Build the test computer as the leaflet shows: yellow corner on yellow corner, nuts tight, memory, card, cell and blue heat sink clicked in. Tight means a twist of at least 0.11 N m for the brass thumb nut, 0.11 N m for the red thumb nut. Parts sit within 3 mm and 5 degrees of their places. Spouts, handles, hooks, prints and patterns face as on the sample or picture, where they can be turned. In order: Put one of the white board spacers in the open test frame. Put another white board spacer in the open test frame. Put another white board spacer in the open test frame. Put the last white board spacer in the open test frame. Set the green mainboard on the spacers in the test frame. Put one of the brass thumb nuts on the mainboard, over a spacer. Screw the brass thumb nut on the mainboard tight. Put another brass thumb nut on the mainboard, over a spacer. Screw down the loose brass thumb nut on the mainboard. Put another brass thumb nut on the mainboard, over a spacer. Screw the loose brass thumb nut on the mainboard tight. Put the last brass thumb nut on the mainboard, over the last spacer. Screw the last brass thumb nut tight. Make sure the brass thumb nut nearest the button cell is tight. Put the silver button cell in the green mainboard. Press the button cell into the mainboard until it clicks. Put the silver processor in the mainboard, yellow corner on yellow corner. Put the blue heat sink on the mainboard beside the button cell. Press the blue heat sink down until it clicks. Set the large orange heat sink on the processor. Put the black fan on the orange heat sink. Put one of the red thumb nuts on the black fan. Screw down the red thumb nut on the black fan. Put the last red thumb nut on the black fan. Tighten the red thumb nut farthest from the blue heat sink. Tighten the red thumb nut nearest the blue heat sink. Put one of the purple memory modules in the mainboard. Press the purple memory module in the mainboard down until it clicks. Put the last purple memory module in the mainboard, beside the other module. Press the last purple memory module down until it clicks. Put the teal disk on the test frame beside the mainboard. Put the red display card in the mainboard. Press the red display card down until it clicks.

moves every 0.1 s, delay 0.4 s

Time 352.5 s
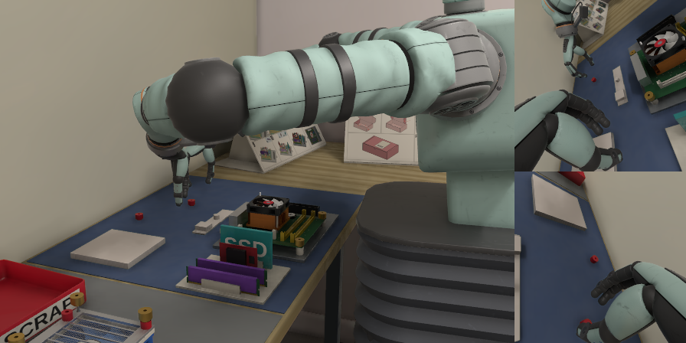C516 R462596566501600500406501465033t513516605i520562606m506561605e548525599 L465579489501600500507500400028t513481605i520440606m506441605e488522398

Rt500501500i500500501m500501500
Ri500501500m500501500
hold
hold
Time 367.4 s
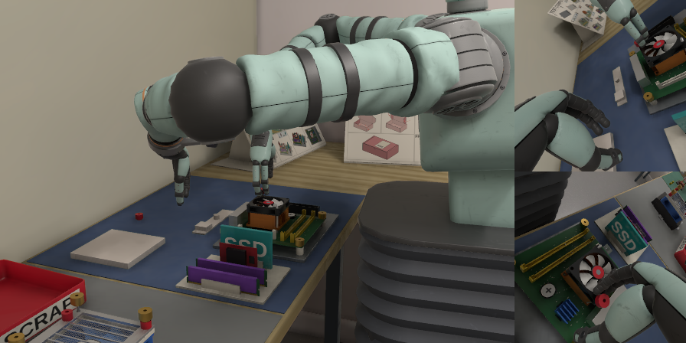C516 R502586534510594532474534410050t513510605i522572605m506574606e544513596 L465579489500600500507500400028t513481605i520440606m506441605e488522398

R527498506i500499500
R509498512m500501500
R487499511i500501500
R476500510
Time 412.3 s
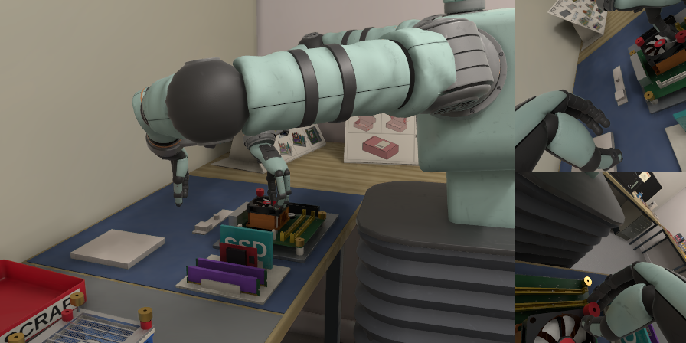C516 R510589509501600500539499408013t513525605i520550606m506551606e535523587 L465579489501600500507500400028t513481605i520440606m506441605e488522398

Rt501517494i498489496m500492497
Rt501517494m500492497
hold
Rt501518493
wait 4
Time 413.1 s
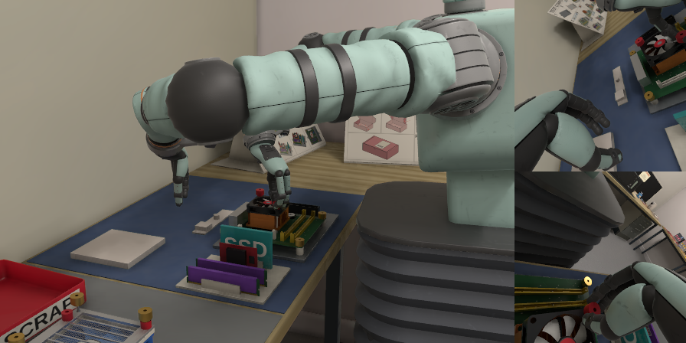C516 R510589509501600500539499408009t513527604i520549605m505550605e535523587 L465579489501600500507500400028t513481605i520440606m506441605e488522398

R502498500
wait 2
R501498500500507500500
R501498500500513500500
R502498500500515500500
R502498500500515500500t501515495m500493497
R502498500500515500500
R501498500501515500500t504516494m500492496e503489504
R501498500501516500500t505516495i498492497m500492497
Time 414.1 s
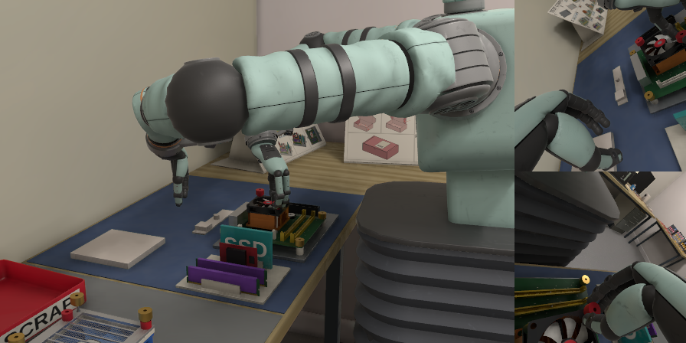C516 R510589509501600500527499404009t512528604i520549605m505550605e537522590 L465579489501600500507500400028t513481605i520440606m506441605e488522398

R501498500500516501500t506517494i498491496m499492496
R501498501500515500500t506516495i498492497
R501498501500515500500
R501498500501516500500t507518494i498491497m500490496
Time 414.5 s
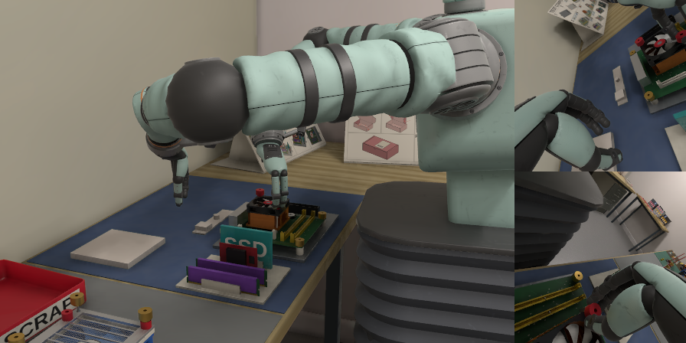C516 R510589509501600500500500400009t509528603i520548605m506550605e539517591 L465579489501600500507500400028t513481605i520440606m506441605e488522398

R501498500501516500500t508519493i498489496m500488495
R501498500500515500500t509522491i497488495m500487494
R501499500500515500500t510522491
R501499500500516500500t511522490
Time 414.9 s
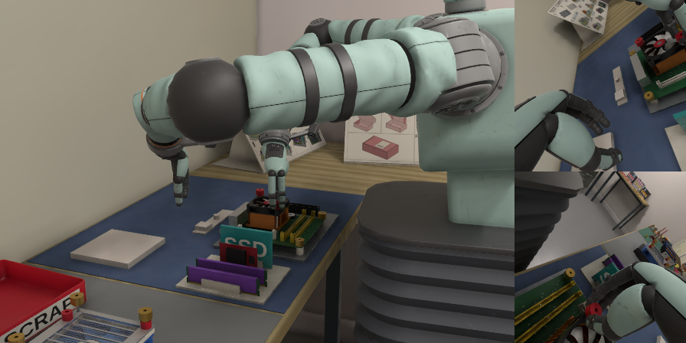C516 R510589509501600500480500402008t509529603i520548605m505551605e540513592 L465579489501600500507500400028t513481605i520440606m506441605e488522398

R501498501500515500500t512522490i497490495m498486493
R500498501500510500500t513521491
hold
hold
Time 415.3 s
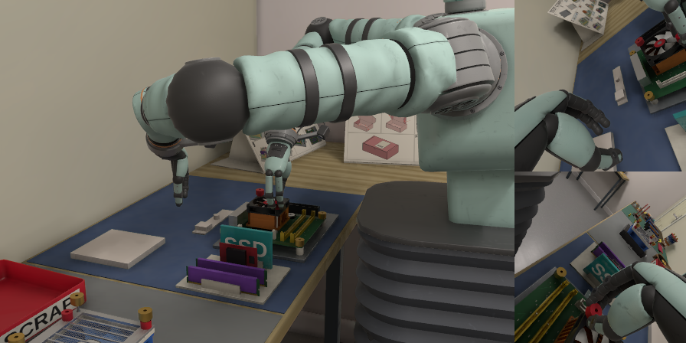C516 R510589509501600500458501409007t507529603i520546605m506551605e541516594 L465579489501600500507500400028t513481605i520440606m506441605e488522398

Rt513522490i497488495
Rt510517493i498491496m500489495
Rt503506499i499497499m500496499
Rt498500500i500500499m500501500
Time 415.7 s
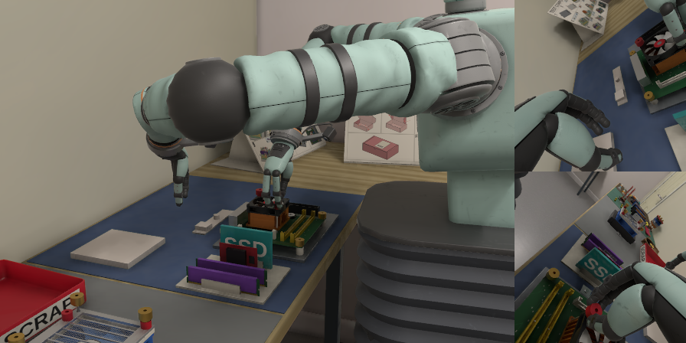C516 R510589509501600500448500415008t508529603i520547605m505551605e542519595 L465579489501600500507500400028t513481605i520440606m506441605e488522398

Rt498499500i500501500m500502500
Rt499499500i500501500m500502500
Rt500498500i500502500m500502500
Rt501495500i500506500m500505500
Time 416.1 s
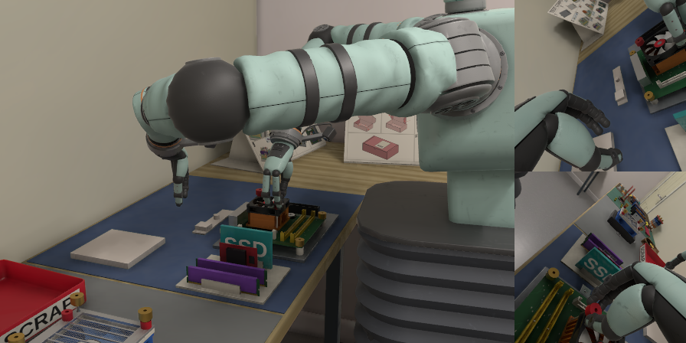C516 R510589509501600500447500415011t508527604i520549605m505552606e542519595 L465579489501600500507500400028t513481605i520440606m506441605e488522398

R501499500t503495500i499507499
Rt504497501i499507500m500502500
Ri499503500
hold
Rt501500500i500499500
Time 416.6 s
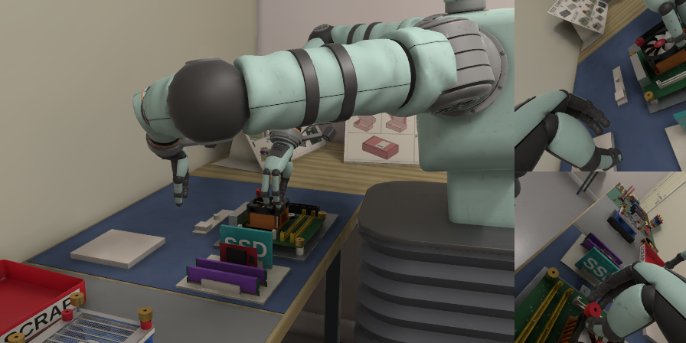C516 R510589509501600500447501415018t508524604i521553605m505556606e542518595 L465579489501600500507500400028t513481605i520440606m506441605e488522398

hold
hold
R502499500500484500500
R501499500500469500500
R498499500500464501500e489491489
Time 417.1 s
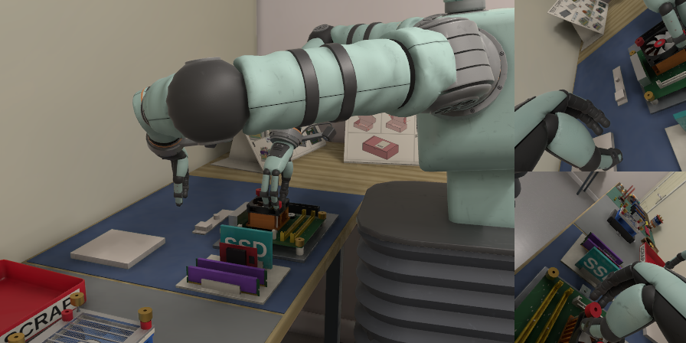C516 R510589509501600500447501415022t512522604i520557605m505557606e542518595 L465579489501600500507500400028t513481605i520440606m506441605e488522398

R498498499500461501500
R501498499499458500500
R502498499499458500500
R502498499499471500500
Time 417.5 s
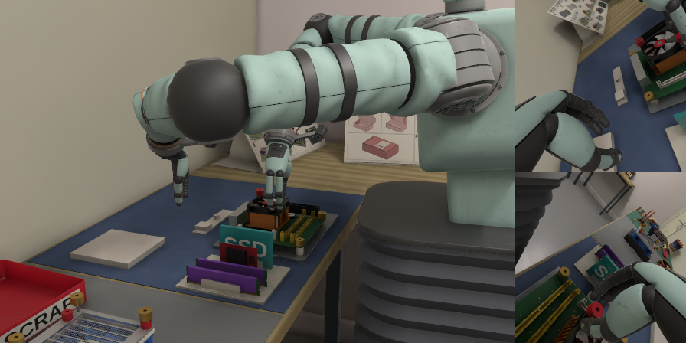C516 R510590510501600501482501402022t512522604i520557605m505557606e539512591 L465579489501600500507500400028t513481605i520440606m506441605e488522398

R502498499499489500500
R502498500500498500500
hold
Rt501501500m500498500
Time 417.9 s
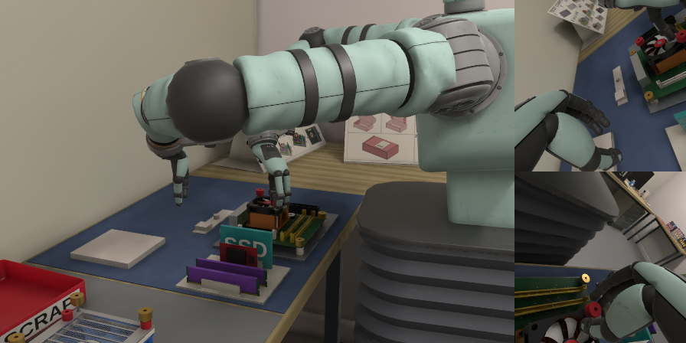C516 R510589509500600500538500407022t512522604i520557605m505557606e535521587 L465579489501600500507500400028t513481605i520440606m506441605e488522398

Rt501505500i500496500m500494500
hold
Ri500496500m500494500
Rt500499500i500496500m500496500
Rt500499500i500496500m500499499
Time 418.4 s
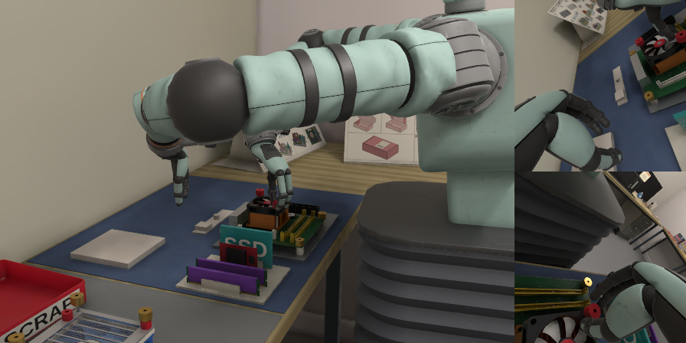C516 R510589509500600500539500408021t512523604i520557605m505556606e535521587 L465579489501600500507500400028t513481605i520440606m506441605e488522398

Rt500501500m500498499
Rt501509498i500498499m500495498
Rt501514496i499497498m500493497
Rt501514495i499496498m500493497
Rt501516495i499494498m500492496
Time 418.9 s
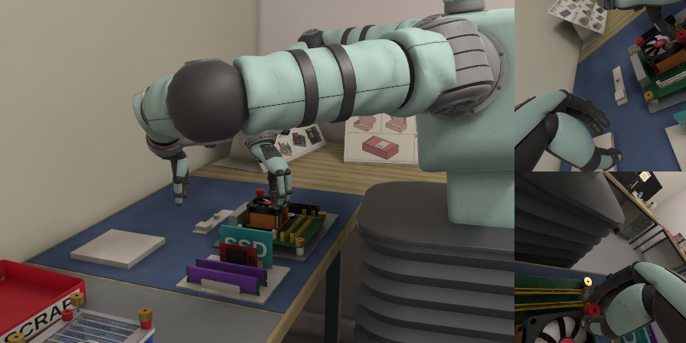C516 R510589509500600500539500408014t513524605i520551605m505551605e535521587 L465579489501600500507500400028t513481605i520440606m506441605e488522398

Rt502517494i499493498m499491496
hold
Rm499490496
R501498500500505500500t502517494
R501499500500511500500
R501499500500515500500t502519493i499493497m500490495
R501498500500516500500t503521492i498492497m500489494
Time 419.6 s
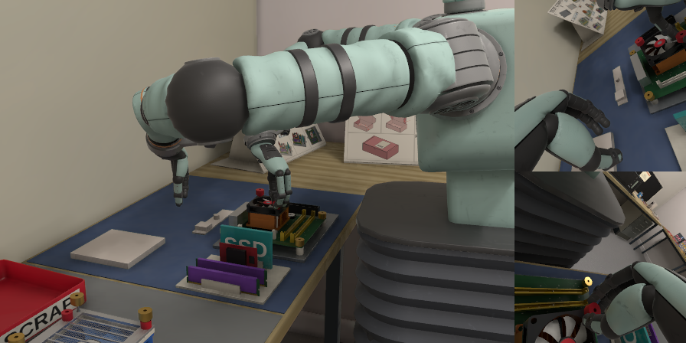C516 R510589509501600500538500408009t513527604i520550605m504549605e535521587 L465579489501600500507500400028t513481605i520440606m506441605e488522398

R501498500500516500500t505524490i498491496m500487493
R501499500500515500500
R501498500500515500500
R501498500501516500500t507523490e500487500
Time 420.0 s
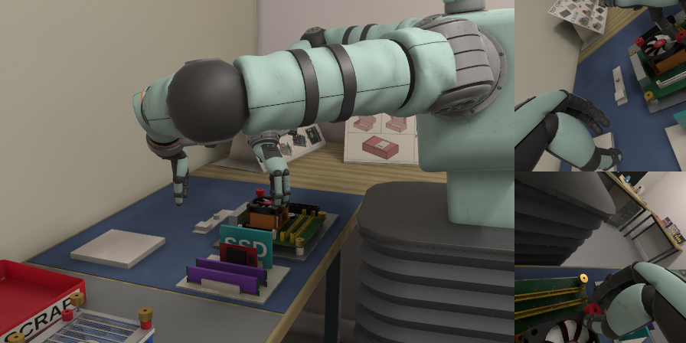C516 R510589509501600500520500402009t510528604i520549604m505550606e537519590 L465579489501600500507500400028t513481605i520440606m506441605e488522398

R501499500501516500500
R501499500500515500500
R502498500500515500500t510523490m498485492
R502498500500516500500
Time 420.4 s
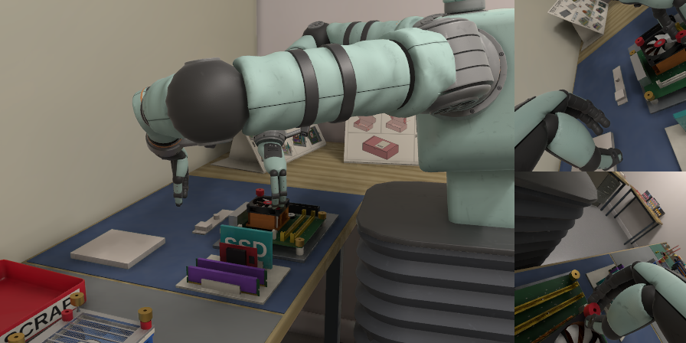C516 R510589509501600500493500400009t509528604i520549604m506550605e538515591 L465579489501600500507500400028t513481605i520440606m506441605e488522398

R502499500500516500500
R502499500500516500500t512523490i498492497
R501499501501516500500
R501499501501516500500
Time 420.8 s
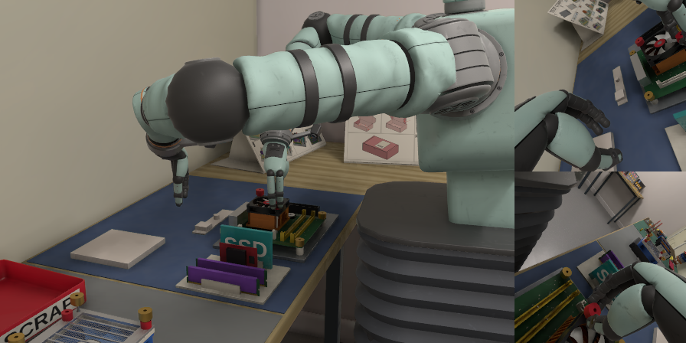C516 R510589509501600500473500404009t508528604i520549604m507551606e539511591 L465579489501600500507500400028t513481605i520440606m506441605e488522398

R501499501500511500500i499494498m497482491
hold
R500498500
R500498500500501500500i498492497m501486493
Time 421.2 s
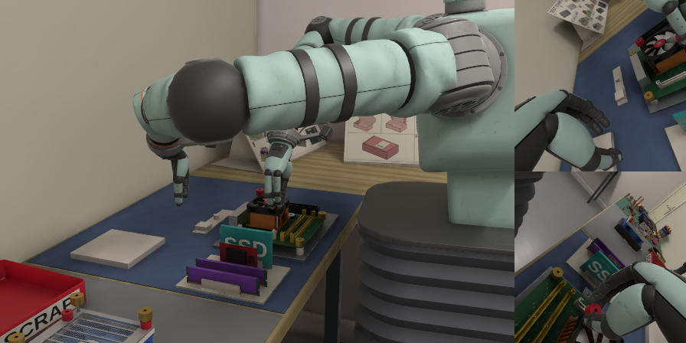C516 R510589509501600501451501413009t512528604i519548604m507552606e541515594 L465579489501600500507500400028t513481605i520440606m506441605e488522398

hold
Rt506520492m502488494
Rt503509497i499497499m501495498
Rt500499500i500501500m499500500
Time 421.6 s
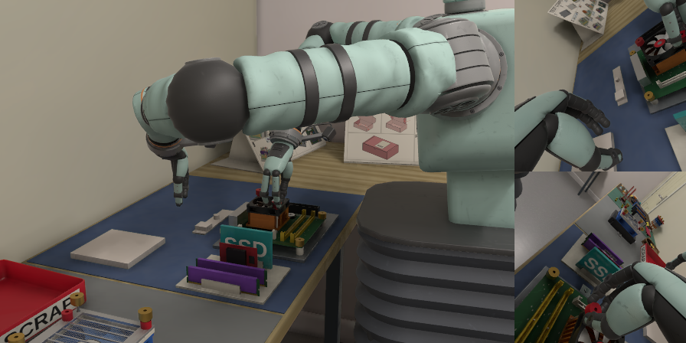C516 R510589509501600500448501415007t513529604i520549604m502549605e541516594 L465579489501600500507500400028t513481605i520440606m506441605e488522398

Rm499501500
R501499500t500499500i500502500m499501500
Rt501499500i500502500m499502500
Rt501497500i500504500m499504500
Rt501496500i500504500
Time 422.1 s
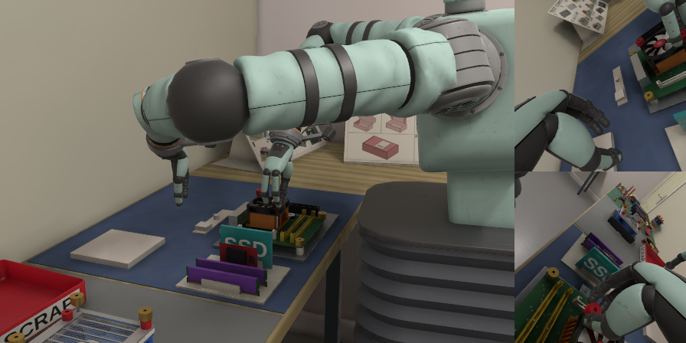C516 R510589509501600500447501415012t512527604i520551605m502551606e541516594 L465579489501600500507500400028t513481605i520440606m506441605e488522398

hold
Ri500501500m501502500
Ri500501500m502502499
Ri500501501m503502500
Rm503501500
